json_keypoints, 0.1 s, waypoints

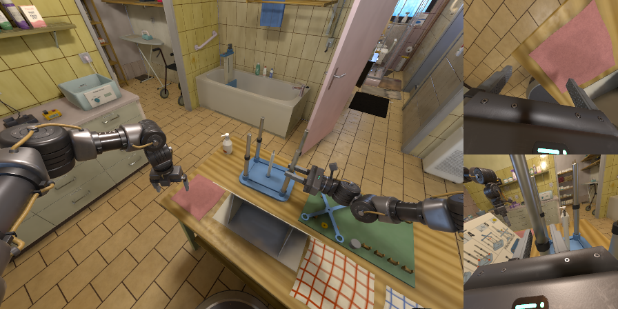R 571 -259 190, 54 84 2, 84 -54 -1, 36. L 563 228 107, 0 0 -100, 0 -100 0, 110. Base. Camera 132 -4 729, 71 -3 -71, -5 -100 0
{"right": {"points": [506.4, -360.1, 188.4, 548.0, -244.1, 190.5, 594.8, -274.3, 190.2]}, "left": {"points": [562.9, 227.6, 227.2, 562.8, 162.6, 107.3, 562.7, 292.6, 107.2]}, "base": [0.0, 0.0, 0.000]}

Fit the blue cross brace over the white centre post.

{"right": {"points": [505.9, -360.4, 187.3, 547.5, -244.5, 189.8, 594.3, -274.6, 189.6]}, "left": {"points": [562.8, 227.3, 228.1, 562.7, 162.3, 108.1, 562.6, 292.3, 108.1]}, "base": [0.6, 0.0, 0.000]}
